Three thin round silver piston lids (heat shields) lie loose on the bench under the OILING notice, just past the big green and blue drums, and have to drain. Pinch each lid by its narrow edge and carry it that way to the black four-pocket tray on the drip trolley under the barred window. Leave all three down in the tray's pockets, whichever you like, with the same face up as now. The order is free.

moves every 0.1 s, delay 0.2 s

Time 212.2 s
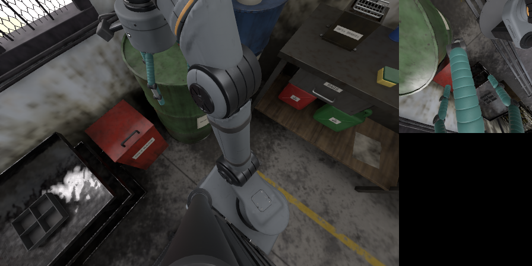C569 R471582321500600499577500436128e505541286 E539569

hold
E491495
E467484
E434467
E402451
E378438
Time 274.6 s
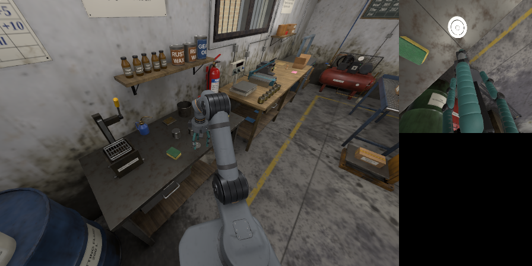C542 R496665404500600500570500572084e510563354 E486542

R489526542
R490529539
R492530529
R495527518
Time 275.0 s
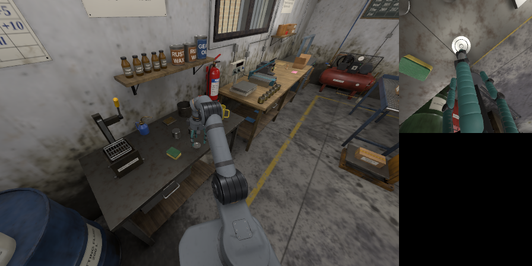C542 R492674419500600499570500572084e506580366 E486542

R498518509
R499510504
R499504502
hold
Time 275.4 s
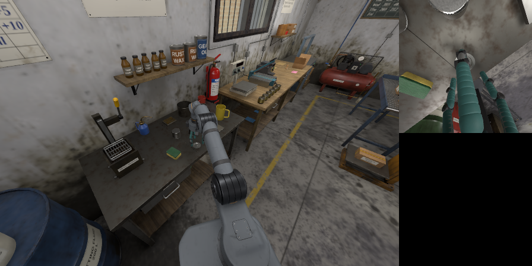C542 R490686428500600499570500572084e504597373 E486542

hold
hold
R501507500
R501515500500499500493
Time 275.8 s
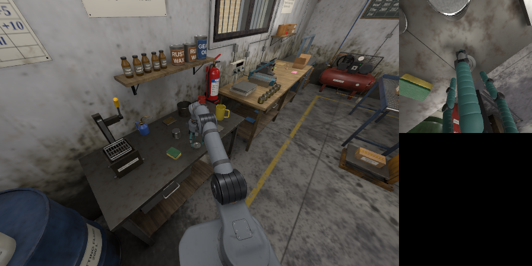C542 R489687428500600500570500572084e504597373 E486542

R501516501
R500513501
R500508500
R500505500
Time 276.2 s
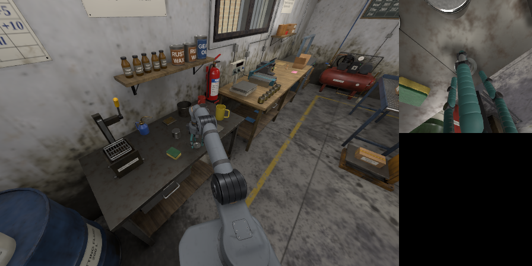C542 R490692428500600500569500572077e504600374 E486542

R500503500
hold
hold
R500499500500500500479
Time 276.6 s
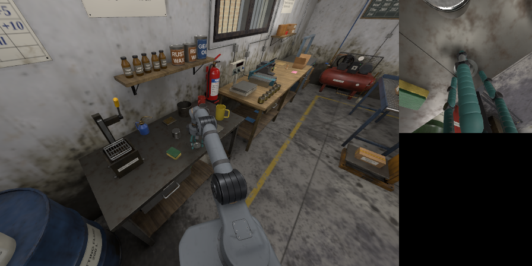C542 R490694428500600500569500572077e504602374 E486542

hold
hold
hold
hold
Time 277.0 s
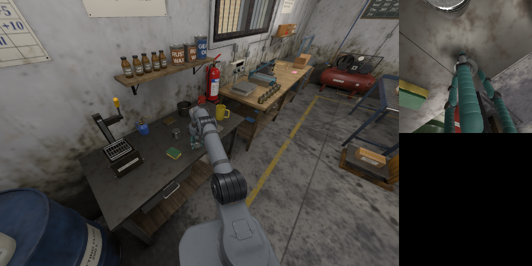C542 R490694428500600500569500572072e504601374 E486542

hold
hold
hold
hold
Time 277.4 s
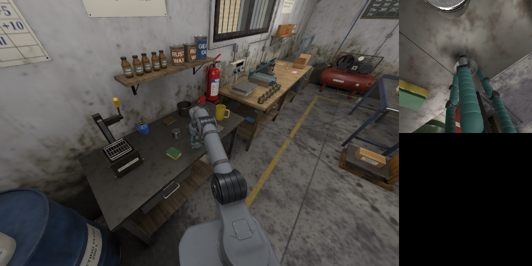C542 R490694428500600500569500572064e504601374 E486542

hold
R500496500
R500491500
R500483500
R500476499
R500466499
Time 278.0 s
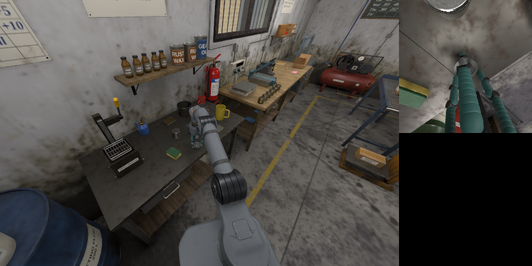C542 R490693428500600500569500572064e504600374 E486542

R500461498
R501460497499501500500
R501464495
R502472495
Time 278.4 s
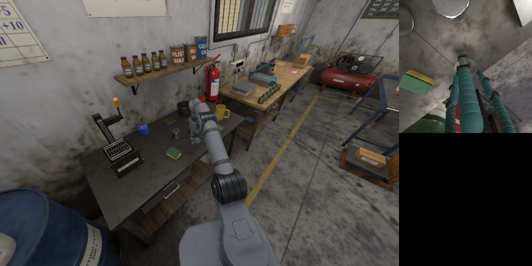C542 R490678428500600501569500572064e505593372 E486542

R502482496
R501491497
R500498499
hold
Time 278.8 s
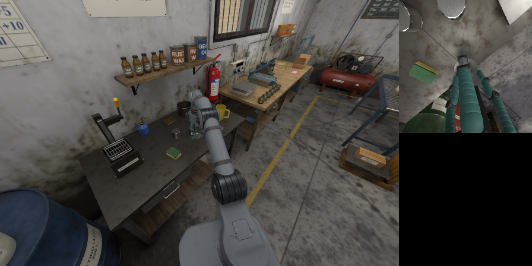C542 R490666427500600500570500572064e506587370 E486542

hold
hold
B499499502
B497498506
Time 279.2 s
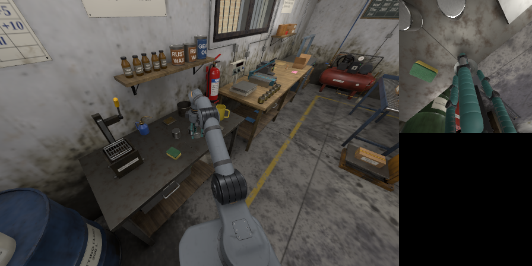C542 R490665426500600499570500572064e506587370 E486542

B494497510
B492495514
B490493518
B487493522
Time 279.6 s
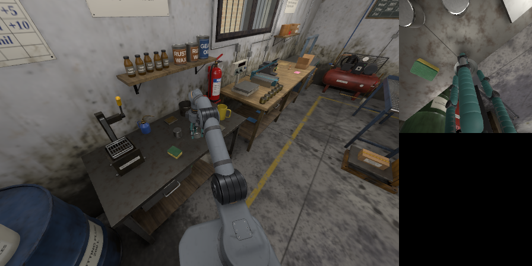C542 R490665426500600499570501572064e506587369 E486542

B484491526
R499499499501500500500 B481489530
B478489534
B475488538
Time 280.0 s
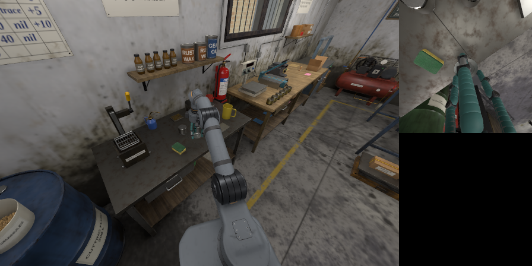C542 R490665426500600500570500572064e507587371 E486542

B471487541
B468486544
B464486547
B460487550
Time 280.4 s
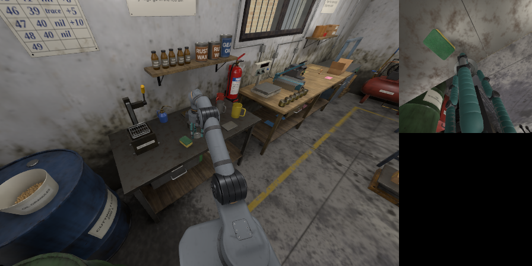C542 R490665426500600500570500572064e507586371 E486542

B456487553
B452487555
B448488558
B443491561
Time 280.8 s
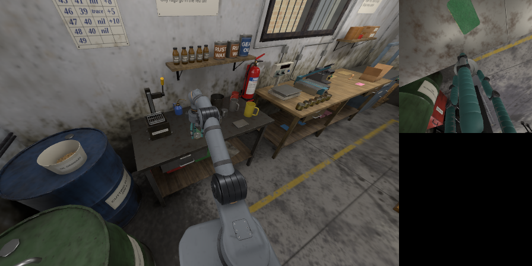C542 R490665426500600500570500572064e507586372 E486542

B440493562
B437495564
B434498566
B431501568
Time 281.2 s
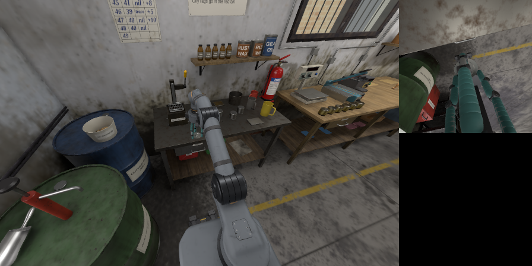C542 R490665426500600500570500572064e506586369 E486542

B430505568
B429509569
B427513570
B427517571
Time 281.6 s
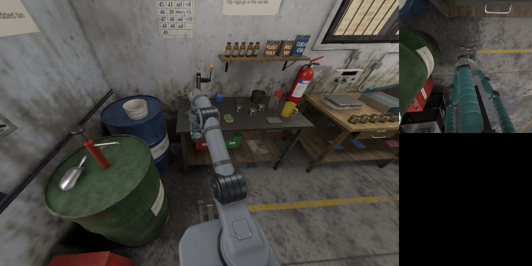C542 R490665426500600500570500572064e509586374 E486542

B428521571
B430525570
B432529570
B434532570
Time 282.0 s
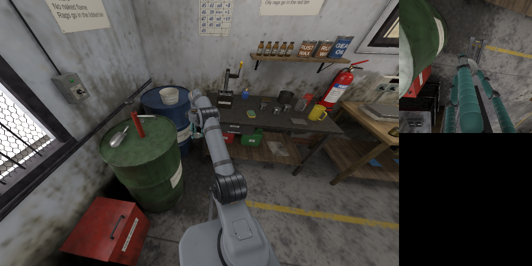C542 R490665426500600500570500572064e510586374 E486542

B438534569
B441536567
B445538566
B449540565
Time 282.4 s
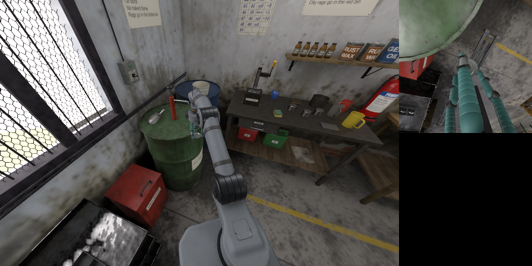C542 R490665426500600500570500572064e510586374 E486542

B454540564
B458540562
B462540559
B466539556
